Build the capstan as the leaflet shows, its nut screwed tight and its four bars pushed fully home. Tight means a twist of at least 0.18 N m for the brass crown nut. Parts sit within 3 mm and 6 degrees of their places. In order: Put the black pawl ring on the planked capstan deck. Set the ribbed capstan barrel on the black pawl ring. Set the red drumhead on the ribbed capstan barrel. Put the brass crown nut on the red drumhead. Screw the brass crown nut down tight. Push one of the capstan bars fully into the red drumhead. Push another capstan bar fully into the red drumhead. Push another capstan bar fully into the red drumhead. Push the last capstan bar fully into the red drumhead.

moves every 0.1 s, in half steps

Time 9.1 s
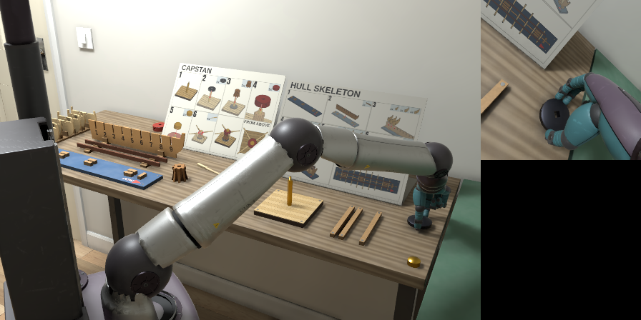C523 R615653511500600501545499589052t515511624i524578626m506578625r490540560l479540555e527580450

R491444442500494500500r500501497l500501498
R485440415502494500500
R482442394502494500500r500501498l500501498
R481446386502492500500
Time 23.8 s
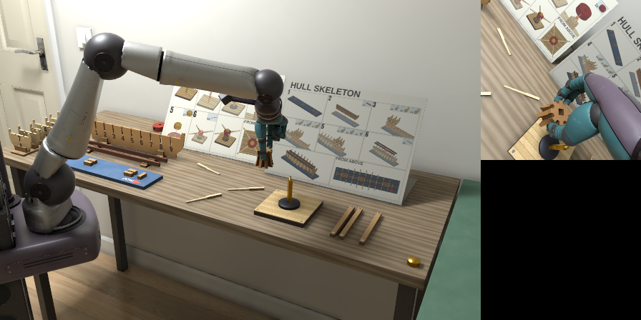C523 R521621540499600500516500599033t515522624i524570625m506570625r490543556l478542550e435552505

R590504443500492498500
R567510456500492498500
R538508475
hold
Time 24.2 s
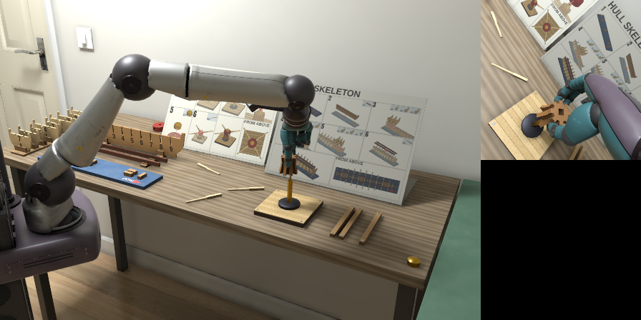C523 R535622532500600500512500599033t515522624i524570625m506570625r490543556l478542550e447562501

hold
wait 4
R498498502
hold
hold
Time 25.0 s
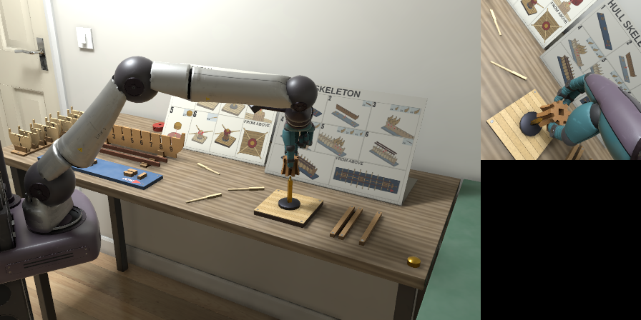C523 R535622532500600500512500599033t515522624i524570625m506570625r490543556l478542550e448562501

R496514499
R498528498
R498534498
R498532498
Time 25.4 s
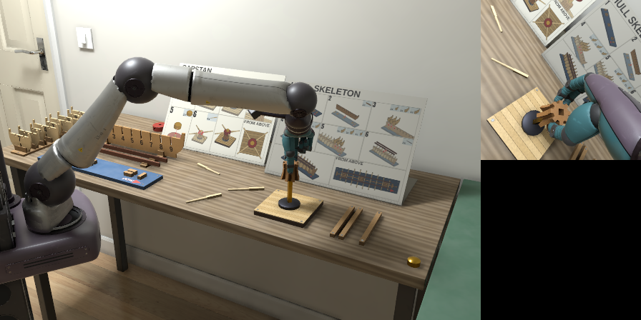C523 R535627531500600500512500599033t515522624i524570625m506570625r490543556l478542550e448563501

R498540500
R498552500e509508505
R498564500
R498566500
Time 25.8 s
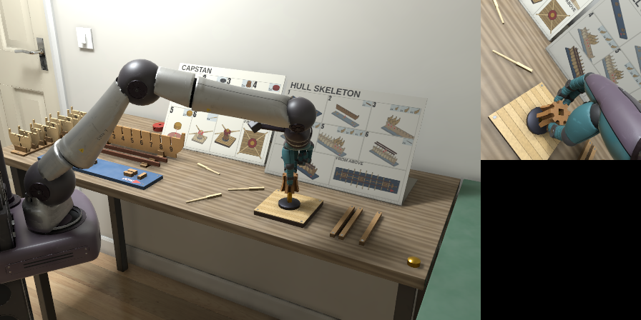C523 R535636531500600500512500599033t515522624i524570625m506570625r490543556l478542550e450564502

R498558500
R498544500
R496526499
hold
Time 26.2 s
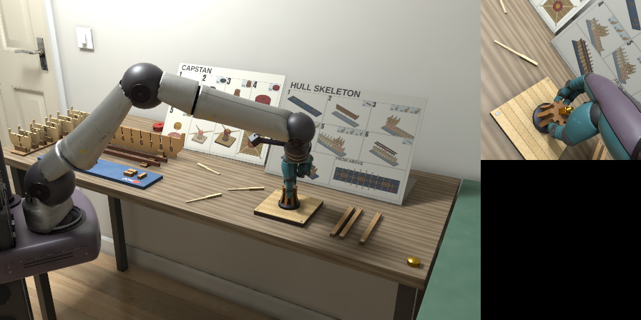C523 R535643531500600500512500599033t515522624i524570625m506570625r490543556l478542550e451565501

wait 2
R498498500t501508499i499496500m500496499
Rt501500500i500500501m500499500
Rt500498500i500502500m500502500
R498498500t500496500i500504500m500504500
Rt500493500i500508499m500509500r500499502l500499501
Rr500496503l501498505
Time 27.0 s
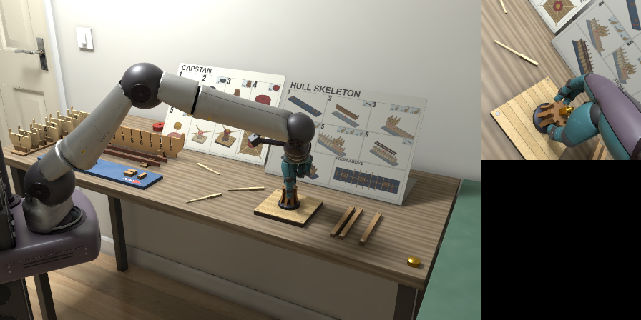C523 R535643531500600500512500599043t515517624i524575625m506575625r490543556l478542551e451565501

Rt500497500r500499505l500499504
R498494500t500496500i500505500m500504500r500499504l500500504
R492468501t500492500i500509501m500508500r500501505l500499504
R478440501
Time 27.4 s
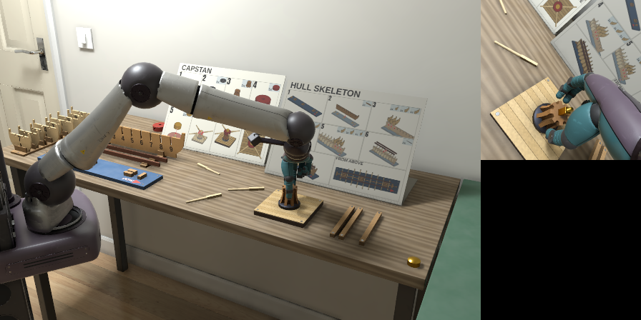C523 R535642531500600500512500599057t515511624i524583625m506583626r490541562l478540556e451565501

R445426504500498500500i500504500r500500503l501499503
R410430509
R384442517500496500500r500500502
R375448526r500499501
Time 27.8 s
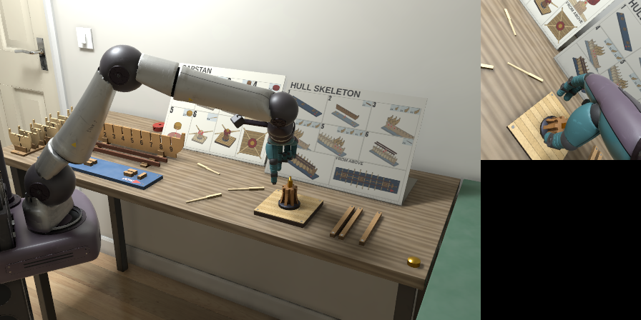C523 R522630533500600500511500599066t515506624i524587625m506587625r490541565l479539559e438554502

R376454534500496500500
R377456540
R380458547500496500500
R379460550500496502500
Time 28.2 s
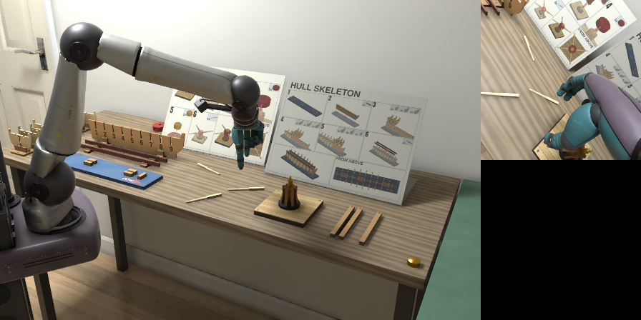C523 R501623539501600500509500600066t515506624i524587625m506587625r490540566l479539559e419544504

R382462557
R385466564500496502500
R390468572
R391470577500496500500
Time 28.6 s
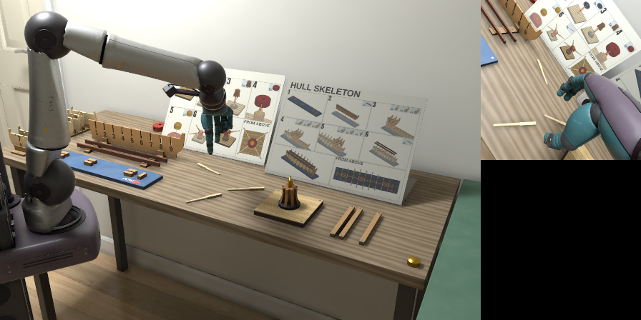C523 R482617550501600500507500600066t515506624i524587625m506587625r490540566l479539559e401539507

R395472581
R400476586502496500500
R403478591
R409482595
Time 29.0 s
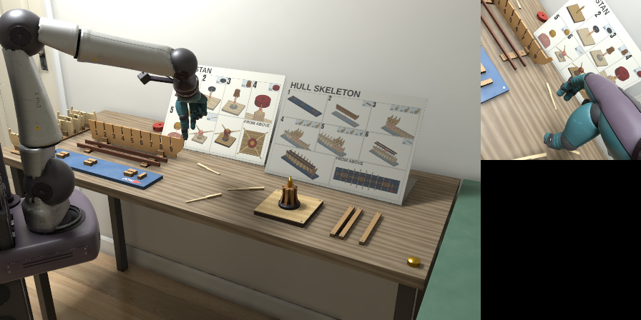C523 R464613565501600500505500600066t515506624i524587625m506587625r490540566l479539559e387538508

R412484600500496502500
R417486605
R423488610500496500500
R428492613
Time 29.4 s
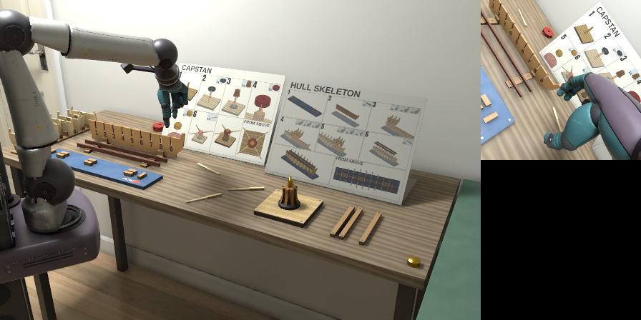C523 R450610583500600499503501600066t515506624i524587625m506587625r490540566l479539559e382539507

R432496615502496500500
R438500618
R441502621502496500500
R447504621
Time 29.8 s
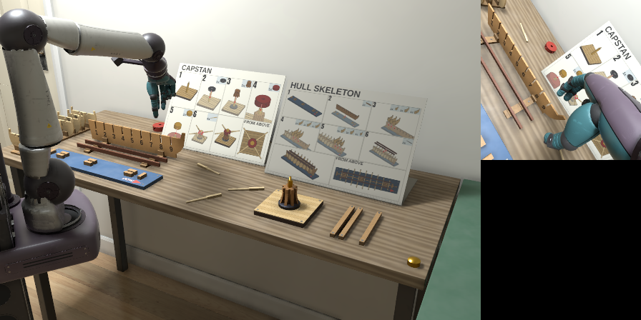C523 R439610604500600499501501600066t515506624i524587625m506587625r490540566l479539559e390538508

R451506624
R455510625502498500500
R458514627502496500500
R465518626
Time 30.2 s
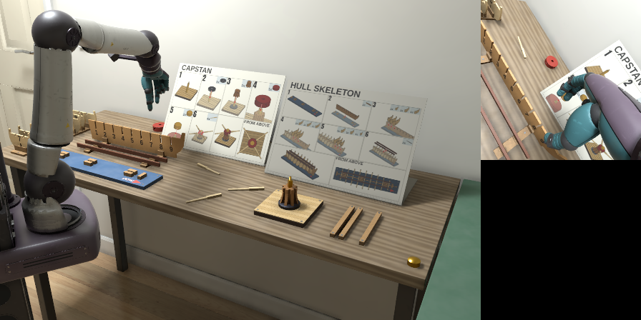C523 R431612626500600499499501600066t515506624i524587625m506587625r490540566l479539559e405540517

R471522627502496498500
R475524628
R477528626500496498500
R481534627
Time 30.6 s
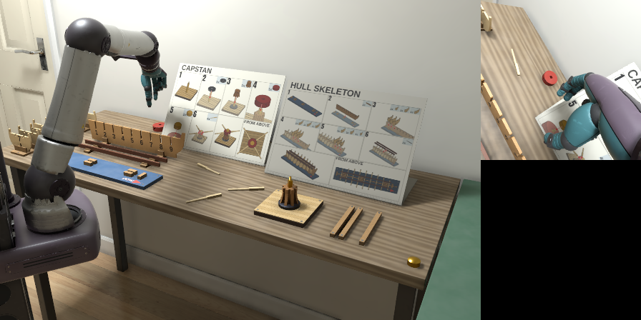C523 R426616648500600500497500600066t515506624i524587625m506587625r490540566l479539559e415547535

R485540625500498500500
R489544624502498500500
R494550620502496500500
R498558617
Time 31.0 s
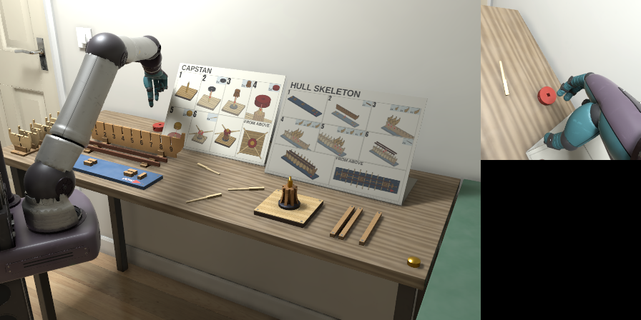C523 R423623670499600499495501600066t515506624i524587625m506587625r490540566l479539559e419559556

R502570609502496498500
R503582598
R505590574
R504588551502498498500
